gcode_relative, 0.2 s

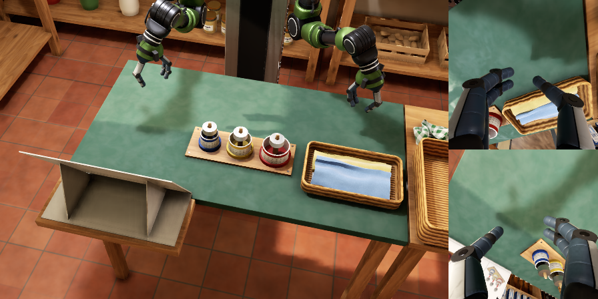R 428 -261 167, 0 0 -100, -77 64 0, 66, tips 0 -42 145, 12 41 147, -12 41 146. L 347 440 127, 0 0 -100, 50 86 0, 31, tips 0 25 145, 12 -23 146, -12 -23 147. Base. Camera 1524 223 1187, -63 -13 -76, -22 97 1

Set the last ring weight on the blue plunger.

M2
